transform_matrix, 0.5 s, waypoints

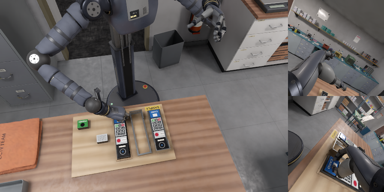R 405 -306 53, 2 0 -100, 39 92 1, 17, tips 16 35 121, 23 61 123, 6 74 125, -10 40 61, -21 40 55. L 493 54 554, 22 -95 -22, -96 -16 -24, 96, tips 15 12 123, 21 -106 124, 4 -106 125, -13 -107 122, -28 -104 102. Camera 871 -458 1011, -45 30 -84, 54 84 1
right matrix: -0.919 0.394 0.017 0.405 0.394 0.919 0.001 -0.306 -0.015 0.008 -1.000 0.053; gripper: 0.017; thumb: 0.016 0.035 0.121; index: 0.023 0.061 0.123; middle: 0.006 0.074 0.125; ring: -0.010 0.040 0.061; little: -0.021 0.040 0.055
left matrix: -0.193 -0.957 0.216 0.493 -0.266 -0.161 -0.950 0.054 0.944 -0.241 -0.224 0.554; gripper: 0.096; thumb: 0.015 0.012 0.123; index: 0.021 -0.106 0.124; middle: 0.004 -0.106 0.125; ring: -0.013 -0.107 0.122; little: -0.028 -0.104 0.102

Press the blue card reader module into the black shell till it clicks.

right matrix: -0.919 0.395 0.004 0.402 0.395 0.919 0.003 -0.310 -0.003 0.005 -1.000 0.065; gripper: 0.033; thumb: 0.015 0.023 0.124; index: 0.023 0.071 0.125; middle: 0.006 0.070 0.125; ring: -0.010 0.040 0.063; little: -0.021 0.040 0.057
left matrix: -0.190 -0.958 0.214 0.498 -0.268 -0.160 -0.950 0.050 0.944 -0.238 -0.227 0.553
